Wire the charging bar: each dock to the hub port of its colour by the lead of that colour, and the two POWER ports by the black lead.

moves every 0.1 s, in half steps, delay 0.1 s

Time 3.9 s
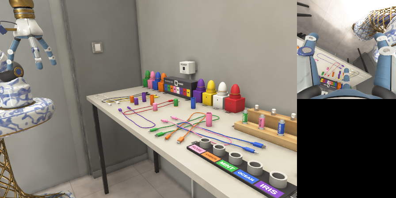C515 R401511435500600499439501580142t500418647i571541647m429541647e322461452

hold
B503499499
B509498497
B519496495
B528493492
B535491490
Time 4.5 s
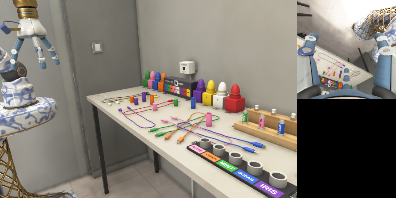C515 R406511437501600499441501580142t500418647i571541647m429541647e328461455

B541489488
B546488487
B548488486
B548488486
B546489486
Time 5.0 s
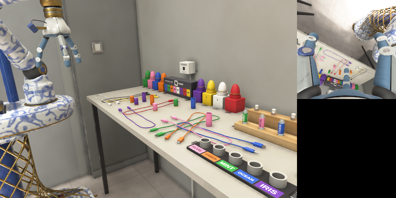C515 R426511442500600499444501583142t500418647i571541647m429541647e349461463

B542490488
B537491489
B529492491
B521495494
B511497497
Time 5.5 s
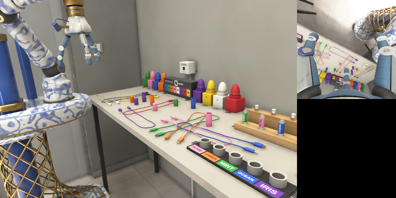C515 R441511445500600499448501585142t500418647i571541647m429541647e364461469

hold
hold
hold
hold
hold
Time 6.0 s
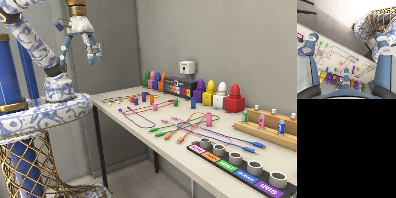C515 R442511445500600499448501585142t500418647i571541647m429541647e365461469

hold
Rt500505500i496498500m504498500
Rt500511503i487493503m513493503
Rt500524506i476486506m524486506
Rt500525504i476486504m524486504
Rt500519502i480489501m520489501
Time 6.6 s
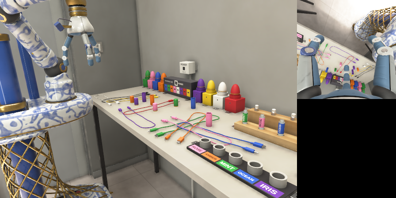C515 R442511445500600499448501585111t500435651i555532651m445532651e365461469

Rt500512499i487493498m512493498
Rt500511498i490494497m510494497
Rt500512496i491495496m509495496
Rt500512496i493496497m507496497
hold
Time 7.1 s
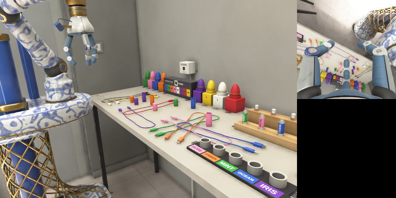C515 R442511445500600499448501585061t500461648i533519647m467519647e365461469

hold
R503520512500504500500
R511542527500508500500
R532552550500518500500
R553554573500528500500
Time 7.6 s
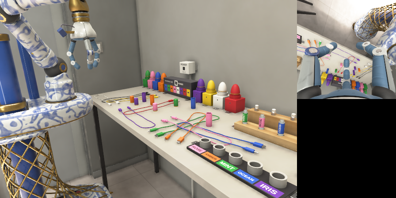C515 R445518451500600499453501589056t500464647i531518647m469518647e366460470

R566552585500536500500
R570544583500538500500
R568540587500538498500
R563538595500540498500
R557536603500540498500
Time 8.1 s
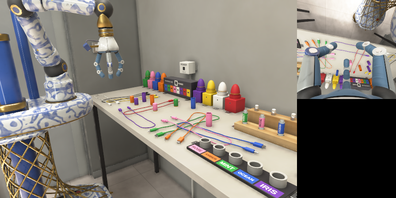C515 R462531474499600499486501599056t500464647i531518647m469518647e383455476

R551534605500540498500
R545532608502540498500
R539530610502538498500
R531532612500538498500
R524532615500540498500
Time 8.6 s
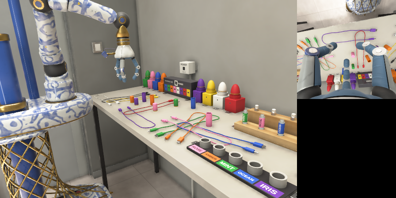C515 R473540503500600499522501598056t500464647i531518647m469518647e399451486

R516530617502540498500
R508532617502538500500e546494550
R498534618502538500500
R488534616500540498500
R475536613502540498500
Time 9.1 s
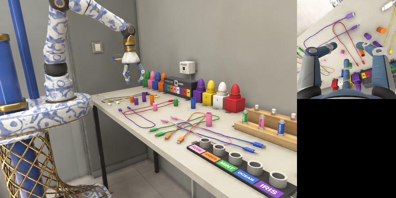C515 R475549534500600499555501584056t500464647i531518647m469518647e411450500

R465540610502540500500
R461544606502540500500
R465550604502540500500e535506558
R481556599502536500500
R502560590500530500500
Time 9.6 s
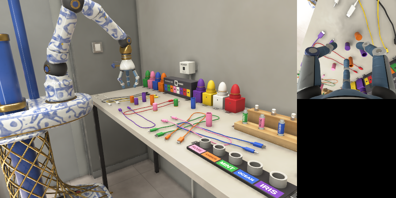C515 R466562562500600500581501559056t500464647i531518647m469518647e422452514

R507556556500518500500e565540523
R503548524502510498500e548534498
R500530504502504498500e529524487
R500514500e515514489
hold
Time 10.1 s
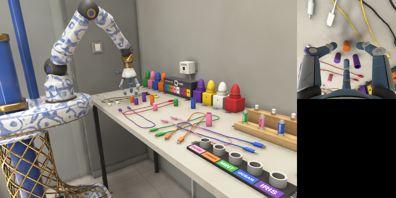C515 R467572570500600500586500551056t500464647i531518647m469518647e432459517

R500500498
R500500498
hold
R500496500
R500478500
R500454500502500498500
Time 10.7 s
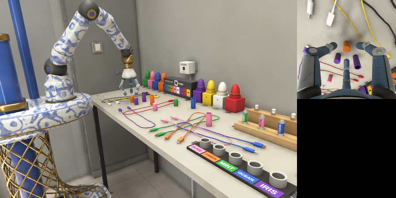C515 R467573570500600500586500551056t500464647i531518647m469518647e433460516

R500426500504500492500
R500406500507500488500
R498398502509500486500
R498394502511500484500
R498398502511500486500
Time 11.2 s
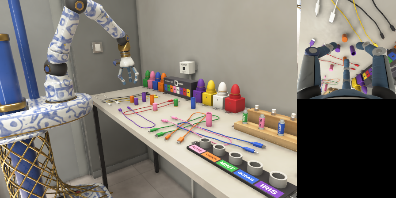C515 R467550570509599505585489551056t500464647i531518647m469518647e413447512

R500404502509500488500
R500428502504500492500
R500450502502500496500
R500476502e484494505
R502492500
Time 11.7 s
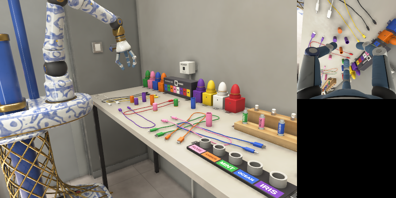C515 R467531571517598510584480550056t500464647i531518647m469518647e399442513

hold
hold
hold
R500498500
R500494500
R500490498502500498500
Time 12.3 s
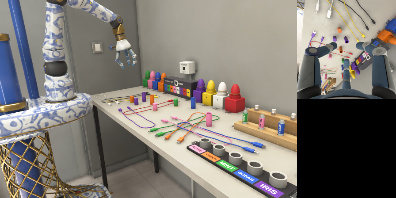C515 R467530571517598510584480550056t500464647i531518647m469518647e399442513

R500484498502500496500
R500480496502502494500
R500478498502502494500e474494503
R500476498502500494500e472494507
R500476498502500494500e470494509
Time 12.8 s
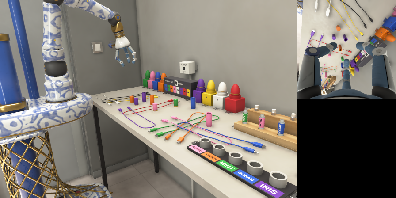C515 R467526570521597512584476549056t500464647i531518647m469518647e395441513

R498478498502500494500e469494511
R498480498500500494500e471494517
R498486500498500496500e473494521
R498492502498500496500e477496525
R500498502496500498500e481498527
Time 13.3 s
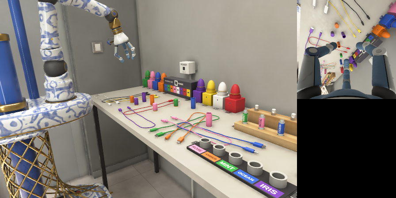C515 R467520570526596512582471549056t500464647i531518647m469518647e386440518

R500504500e489498529
R500510502498500502500e495498530
R500516500498500504500e499498528
R502520502498500504500e505500526
R502520502498500506500e509502522
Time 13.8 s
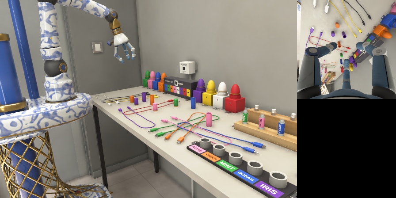C515 R467523571525596510582474550056t500464647i531518647m469518647e384439525

R502520500500500506500
R502520500502500506500
R502520500502500506500
R502518500500500506500
R502514500500500504500
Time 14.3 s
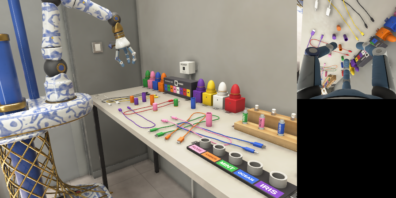C515 R467528571520598510584478550056t500464647i531518647m469518647e387440530

R500510500502500504500
R500506500
R500504500e506500494
hold
hold
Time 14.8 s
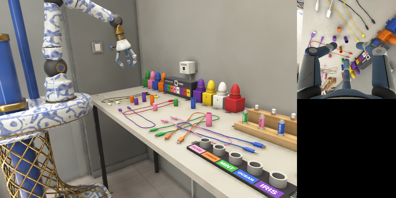C515 R467531571517598510584480550056t500464647i531518647m469518647e389440530

hold
hold
R500520500500500502500
R500544498
R500572498496500508500
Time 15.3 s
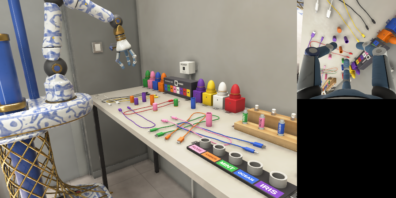C515 R467533571517598510584481550056t500464647i531518647m469518647e391440531

R500590498493500512500
R502600498491500516500
R500600498491500516500
R500600498491498514500
R500592498491498512500
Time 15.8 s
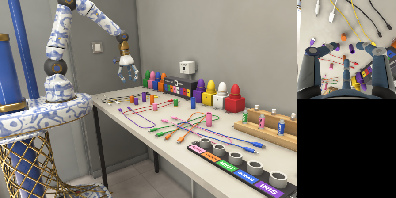C515 R467555571506600504586493551056t500464647i531518647m469518647e405445539

R500570498494500508500
R500546500
R498526500
R500512500
R500504500
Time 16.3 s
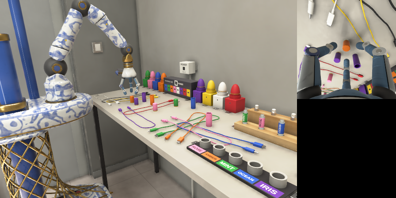C515 R467572570500600500586500552056t500464647i531518647m469518647e416451546

hold
hold
R504510498
R506522494
R506532494
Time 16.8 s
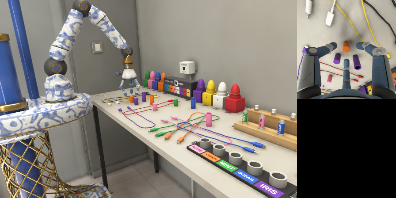C515 R467575570500600500586500552056t500464647i531518647m469518647e418452546

R502534498
R500528500
R498520500
R500510500
hold
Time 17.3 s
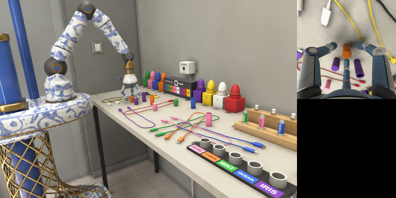C515 R468581570500600500586500552056t500464647i531518647m469518647e422455548

hold
hold
Rt500520500i486492501m514492501
hold
Ri485491499m515491499
Rt500506499i491494498m510494498
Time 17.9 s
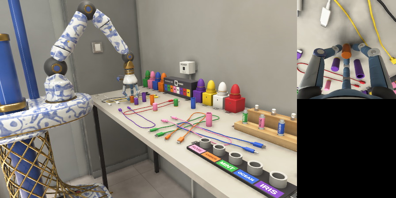C515 R468582570500600500586500552029t500481647i521512648m479512648e422455548

hold
Rt500502499i493496498m508496498
Rt500504498i489495497m511494497
Rt500505498i486493496m513493496
Rt500507497i483493494m515493494
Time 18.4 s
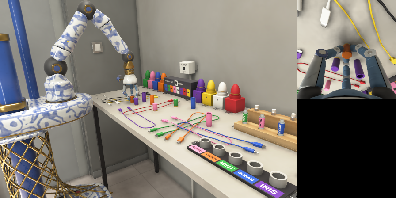C515 R468581570500600500586500552020t500483647i516508648m484508648e422455548

Rt500509497i482492492m517493492
Rt500510496i480492489m519493489
hold
R500496498
R500478500
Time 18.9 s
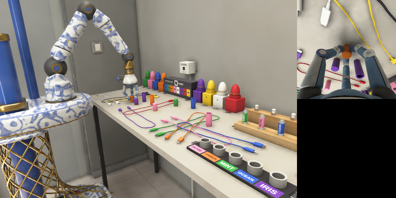C515 R468581570500600500586500552019t500483647i515508648m484508648e422455548

R498454504
R493432518
R488422537500500502500
R479438567
R472462589
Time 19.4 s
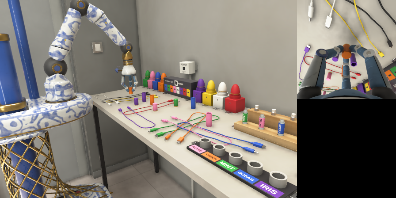C515 R465565577500600500586500551019t500483647i515508648m484508648e413449546

R467480601
R467488601
R467494601
R467496603
R465500602
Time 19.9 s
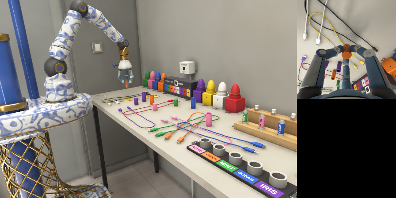C515 R457562601500600499586501551019t500483647i515508648m484508648e410451554

R465502600
R467502601
R467504601
R467508601
R467512599
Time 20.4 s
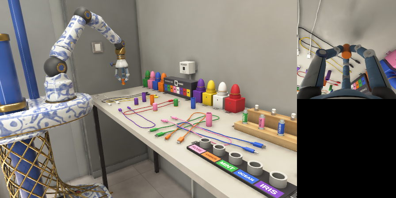C515 R447563631499600499586501551019t500483647i515508648m484508648e410461571

R470528589
R474544573502498498500
R486546543
R495538516
R500522500
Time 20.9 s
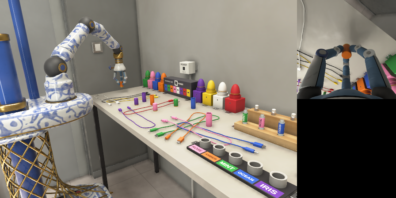C515 R442573646500600500586500552019t500483647i515508648m484508648e410471583

hold
hold
hold
hold
R502508498
R504516498
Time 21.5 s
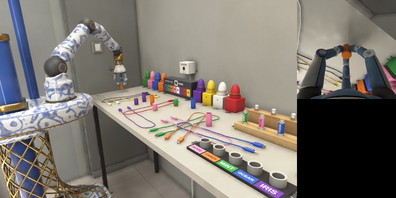C515 R442574646500600500586500552019t500483647i515508648m484508648e410471583

R506522500
R504526500500502500500
R502522500
R500518498
R500514500
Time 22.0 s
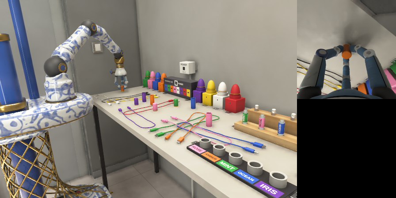C515 R443580646500600500586500551019t500483647i515508648m484508648e411474585

R500510500
hold
hold
Rt500503498i498499497m505500498
Rt500505498i496498496m507500497
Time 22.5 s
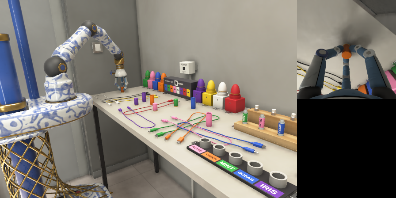C515 R443581646500600500586500551019t500483647i515509648m484508648e412475585

Rt500492499i507504499m494505499
Rt500480498i514508499m487507498
Rt500484496i514509499m488504497
Rt500481499i515509500m485507500
Rt500493501i506504500m493504501
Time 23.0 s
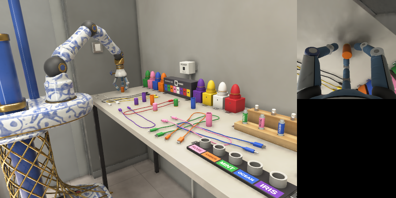C515 R443581646500600500586500551052t500465644i530518646m472515645e412475585

Rt500498503i501500501
Rt500504501i498499500m501501500
Rt500503501m501500500
Rt500502500
hold
hold
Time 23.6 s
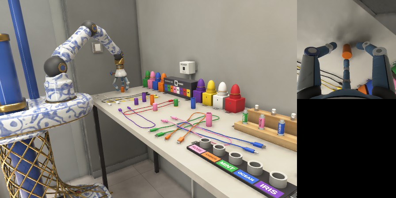C515 R443581646500600500586500551056t500464647i531518647m469518646e412475585

R500474500
R502444498
R504410492
R511392481
R528402453
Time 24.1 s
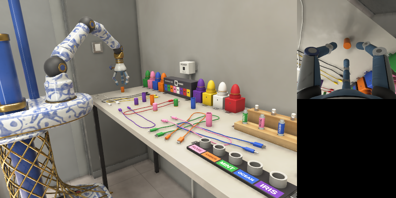C515 R444565644500600501586500551056t500464647i531518647m469518646e409467579

R546424424
R555450403
R559470395
R561482391
R563488391
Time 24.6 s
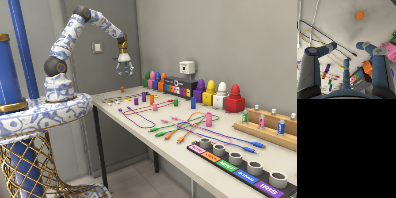C515 R458552620500600501586499551056t500464647i531518647m469518646e411455562

R563492391
R563494389
R563498389
R563500389
R563510389
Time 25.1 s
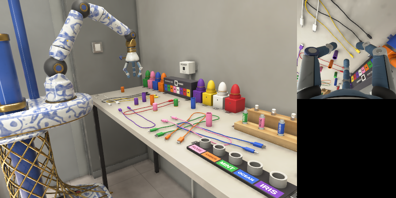C515 R475551590500600501586500551056t500464647i531518647m469518646e415452550

R559522395
R550548412
R537570434
R520570463
R507554486
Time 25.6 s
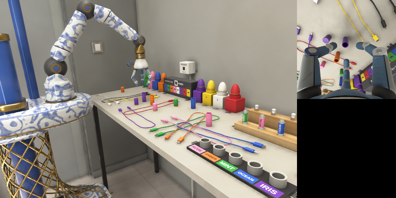C515 R487564570499600501586500551056t500464647i531518647m469518646e424456545

R500530498
R500514500
R500506500
hold
hold
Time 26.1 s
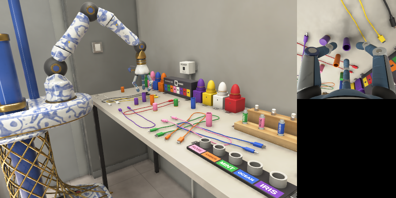C515 R487569570500600500586500551056t500464647i531518647m469518646e426457546

hold
R500510500
R500522500
R500532500498500500500
R500534500
R500528500
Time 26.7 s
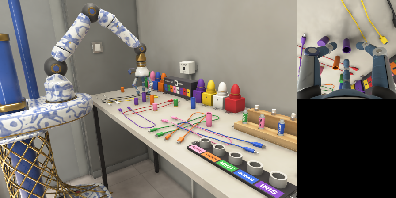C515 R487573570500600500586500551056t500464647i531518647m469518646e428459547

R500518500
R500510500
hold
hold
R500498500
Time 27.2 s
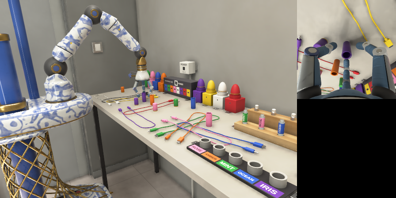C515 R487577570500600500586500551056t500464647i531518647m469518646e430461548

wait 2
Rt500521500i487492501m513492501
hold
Rt500516500i486492500m514492500
Ri490494499m510495499
hold
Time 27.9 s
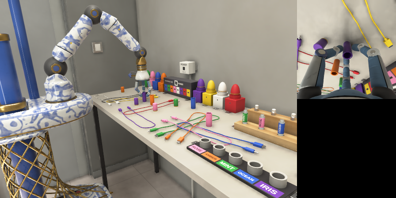C515 R487577570500600500586500551023t500484647i518511648m482510647e430461548

Rt500501499i493496498m507497498
Rt500503499i489495497m510495497
Rt500504498i486494495m513494496
Rt500505498i483494493m516494494
Rt500507497i481494490m519494492
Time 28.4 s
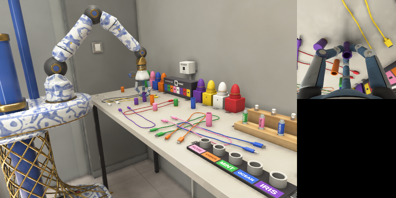C515 R487577570500600500586500551020t500483647i516508648m483508648e430461548

Rt500508497i479494489m521494490
hold
R500496500
R500478500
R500452502
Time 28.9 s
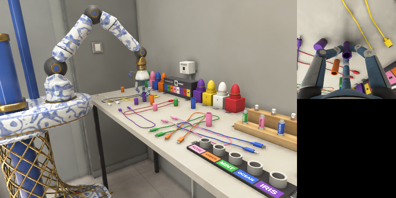C515 R487576570500600500586500551019t500484647i516508648m484508648e429460548

R496422506
R491408518
R476420545
R462444572500502502500
R454470590
